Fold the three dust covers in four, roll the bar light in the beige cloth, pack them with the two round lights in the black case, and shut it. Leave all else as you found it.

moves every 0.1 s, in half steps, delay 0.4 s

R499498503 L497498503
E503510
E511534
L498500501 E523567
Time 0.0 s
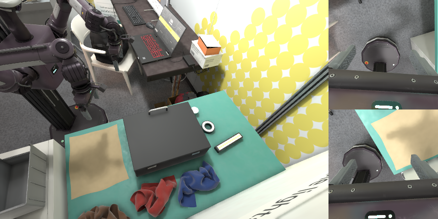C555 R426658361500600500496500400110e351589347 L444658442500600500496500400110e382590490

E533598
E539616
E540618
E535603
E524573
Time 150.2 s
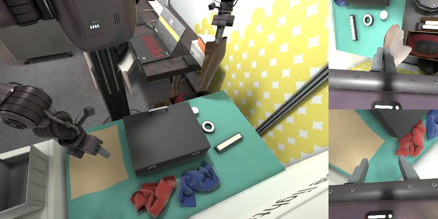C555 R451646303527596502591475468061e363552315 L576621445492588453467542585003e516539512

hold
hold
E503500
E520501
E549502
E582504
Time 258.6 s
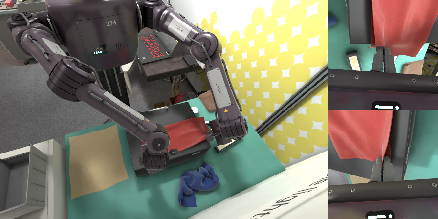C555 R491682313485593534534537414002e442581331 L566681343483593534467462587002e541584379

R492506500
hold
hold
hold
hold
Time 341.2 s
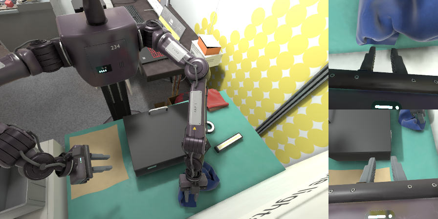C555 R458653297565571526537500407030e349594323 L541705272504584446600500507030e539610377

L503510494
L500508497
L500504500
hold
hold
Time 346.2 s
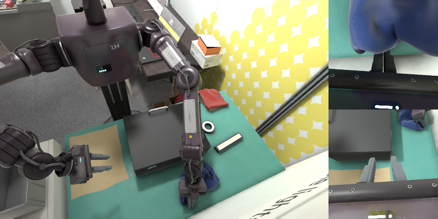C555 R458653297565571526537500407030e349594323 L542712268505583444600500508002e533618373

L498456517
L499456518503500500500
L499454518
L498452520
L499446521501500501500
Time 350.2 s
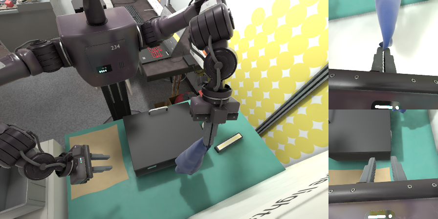C555 R458653297565571526537500407030e349595323 L537606298503587451600501507002e543560405

R500460503e504464496 L499462504e497466492
R500452503e504460498 L500452503e494460492
R500450503e504460498 L500450503e493460490
R500458503e506462497 L500458503e497462492
R500460503e506460497 L499460504e498462493
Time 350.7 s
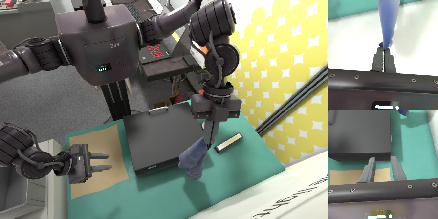C555 R458650297565571526537500407030e349591324 L537602297503587451600501507002e542556405

R500458503e506458497 L500460503e497462492
R500460503e506460497 L502462504e497462492
R500462503e506462497 L500462506e498462493
R500460503e506462497 L499458504e497462492
R500460503e506462497 L500460503e497464492
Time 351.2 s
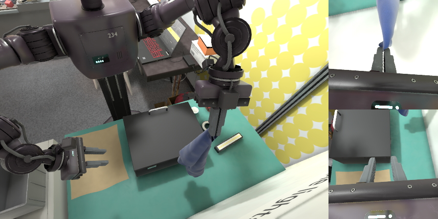C555 R458637297565571526537500407030e349580324 L536590297503587451600501507002e542545405

R500462503e506462497 L500462503e497464492
R500462503e506462497 L500462503e497464492
R502462504e506462497 L500462503e498464493
R502462504e506462497 L500462506e498464493
R500462503e506462497 L500462506e498464493
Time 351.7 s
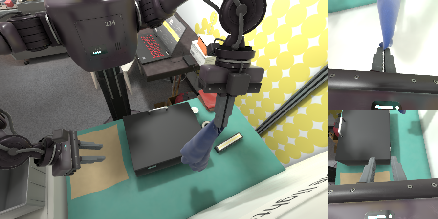C555 R458626297565571526537500407030e349569324 L537579297503587451600501507002e542534405

R500462503e506462497 L500462503e497464492
R500464503e506464497 L500466503e500464492
R500474503e504466496 L499476504e503468494
R500486503e506478497 L500486503e501482493
L502496504
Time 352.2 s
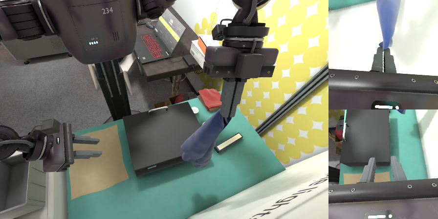C555 R458616297565571526537500407030e349559324 L537568298503587451600501507002e542523405

hold
hold
hold
hold
hold
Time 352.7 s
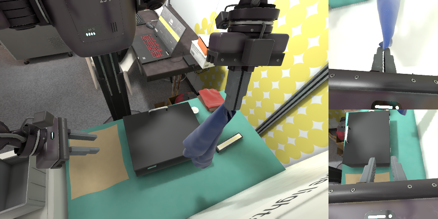C555 R458611297565571526537500407030e349552323 L537563297503587451600500507002e543517405

hold
hold
hold
hold
hold
hold
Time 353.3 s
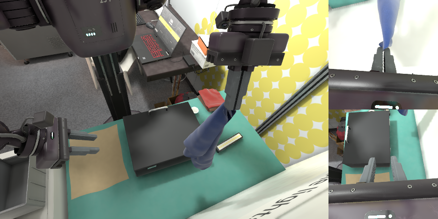C555 R458611297565571526537500407030e349552323 L537563298503587451600501507002e543517406

hold
hold
hold
hold
hold
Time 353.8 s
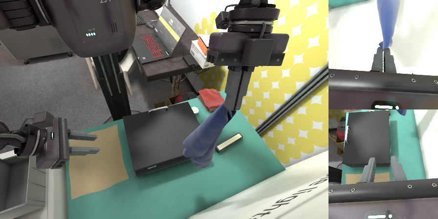C555 R458611297565571526537500407030e349552323 L537563297503587451600501507002e543517406

hold
hold
hold
R507504504501502496500 L499498507
R514508505504502490500 L498498511
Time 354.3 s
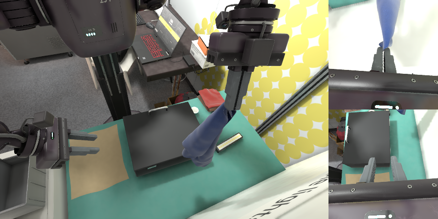C555 R458611297565571526537500407030e349552323 L537563297503587451600501507002e543517406

R523514508505500486500 L496498516501500499500
R530518509506500481500 L494498519
R533520509508500480500 L492496520503500500500
R533518509506500479500 L492498520
R533518509506500479500 L494498519
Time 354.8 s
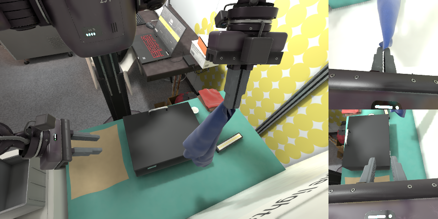C555 R461612298569567527536500407030e349553323 L536563299503587451600500507002e543517406

R531520507508500480500 L495498520501500501500
R531518507508502480500 L494496521
R533518509508502480500 L492498520503500500500
R531518507506500479500 L492498520
R531518507506500479500 L492498520e496492507
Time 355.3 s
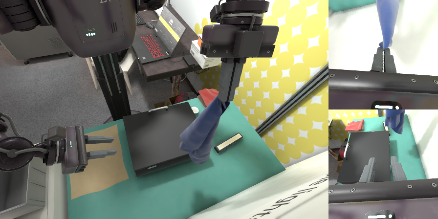C555 R471619299581549532537500407030e351563321 L534563304503588453600500507002e544516409

R531518507508502480500 L494498519e493488510
R530518509508502480500 L495496520503500500500e495490509
R530518509508500480500 L494496521e497494506
R530520509506500481500 L492498520
R530520506506502481500 L494500519
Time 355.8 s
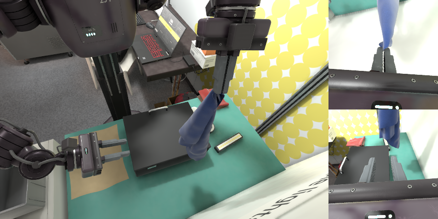C555 R479624301588532535537500407030e355570319 L532563308503589454600500507002e544515412

R530518506508502480500 L494498519503500500500
R529518508508500480500 L492498520
R529516508508500480500 L494498519
R523514505505502483500 L496498516
R516510504502502489500 L496498513e494492503
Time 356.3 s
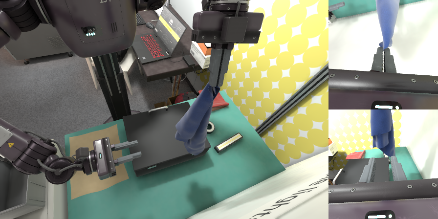C555 R488629302593512536536500407030e362582318 L531562312504589455600500507002e545514416

R507504504503500494500
L496498504
hold
hold
hold
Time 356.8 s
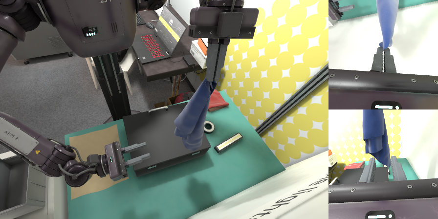C555 R494633303593497536536500407030e370594320 L530562316504590456600500507002e545513418

hold
R500498503
R501498501
hold
hold
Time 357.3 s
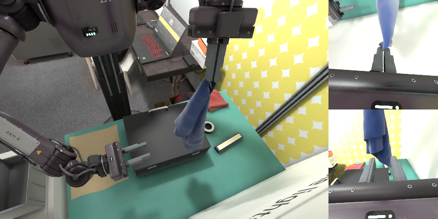C555 R494634303593496536536500407030e370594320 L529562316503590456600500507002e545513418

hold
hold
hold
hold
hold
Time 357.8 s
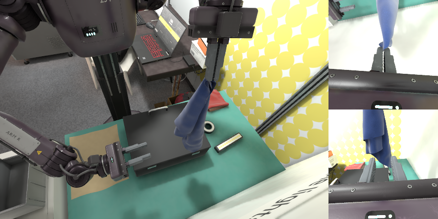C555 R494634303593496536536500407030e371594320 L529562316503590456600500507002e545513418

R499498504 L499498504500506500500
L499500504500512500500
R499498507 L499502504499520499500
R499498507 L497504503497526497500
R499498507 L499504504499528499500
R500496508500500500497 L499502504499528499500
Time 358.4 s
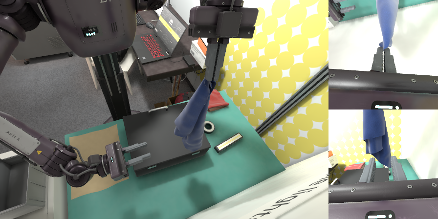C555 R494633303593496536536500407030e371594320 L529562316502590456600500504002e545513419

R500496508 L497502503497528497500
R499496507 L496502504497528497500
R499498507 L496502504499528499500
R499498507 L497502503499528499500
R499498507 L496504504499528499500
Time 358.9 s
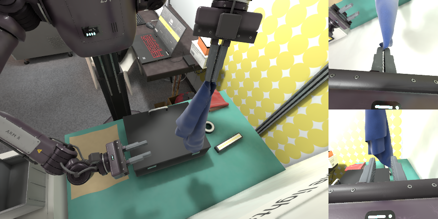C555 R494633305593496536536500407030e370594320 L529563316493589455598498479002e547515421

R499498507 L496502504499528499500
R500496508 L496500504497528497500
R500496508497500500500 L496502504497528497500
L496504504499528499500
R500498506500500500500 L496502504499528499500e493494490
